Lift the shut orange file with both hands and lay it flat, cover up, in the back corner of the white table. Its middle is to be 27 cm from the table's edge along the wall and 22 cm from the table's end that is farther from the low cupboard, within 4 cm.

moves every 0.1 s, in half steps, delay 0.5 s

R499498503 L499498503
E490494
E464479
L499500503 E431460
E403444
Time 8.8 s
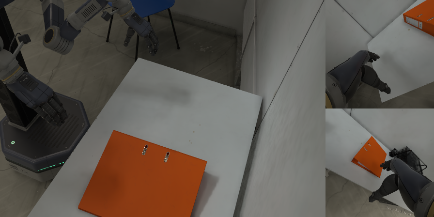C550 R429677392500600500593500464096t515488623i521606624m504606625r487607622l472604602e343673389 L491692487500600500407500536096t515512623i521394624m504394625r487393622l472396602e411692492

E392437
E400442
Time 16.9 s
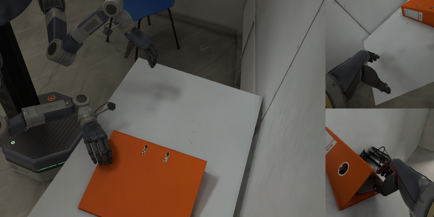C550 R470733385533565432531424443035t515522624i521571625m504572625r488572622l472574609e377712396 L491708487500600500407500536096t515512623i521394624m504394625r487393622l472396602e411707492

Rt499500501i500497500m500496500r500495500l500495500
Rt500500502i500497501m500496501r500495500l500495500
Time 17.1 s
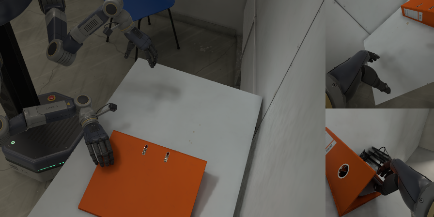C550 R471733384533565432531424443032t515524624i521570625m504570625r488569622l472572609e377712396 L491708487500600500407500536096t515512623i521394624m504394625r487393622l472396602e411707492

Rt500504500i500495500m500495500r500495500l500495500
Rt500505500i500495500m500495500r500495500l500494500
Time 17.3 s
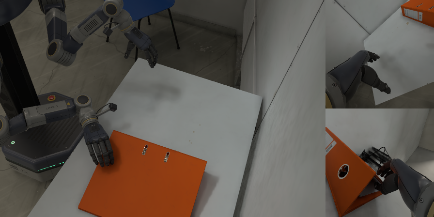C550 R471733385533565432531424443024t516529623i521567625m504569625r488569622l472572609e377712396 L491708487500600500407500536096t515512623i521394624m504394625r487393622l472396602e411707492

Rt500501500i500494500m500495500r500495500l500494500
R499498503i500497500m500495500r500495500l500494500
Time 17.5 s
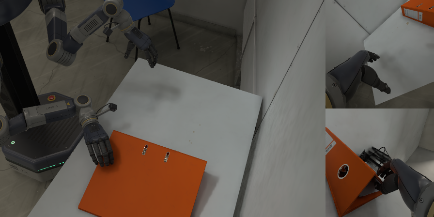C550 R471733384533565432531424443023t515529624i521566625m504567625r488565622l472568609e377712396 L491708487500600500407500536096t515512623i521394624m504394625r487393622l472396602e411707492

Ri500500499m500495500r500494500l500494500
Rm500495500r500494500l500494500
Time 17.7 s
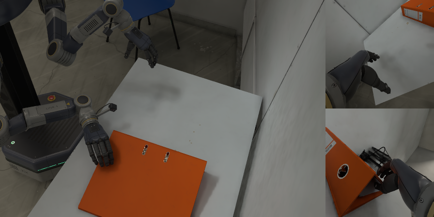C550 R471733384533565432531424443020t515529625i521564626m504564625r488562622l472565609e377712396 L491708487500600500407500536096t515512623i521394624m504394625r487393622l472396602e411707492

Rm500495500
Rt501511497i500494499m500497498r500499500l501500500
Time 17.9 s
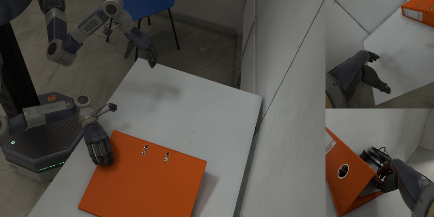C550 R471733384533565432531424443016t515531625i521561625m504562625r488560622l472563609e377712396 L491708487500600500407500536096t515512623i521394624m504394625r487393622l472396602e411707492

Rt502523492i499489497m500495496
Rt503532487i499484495m501491495
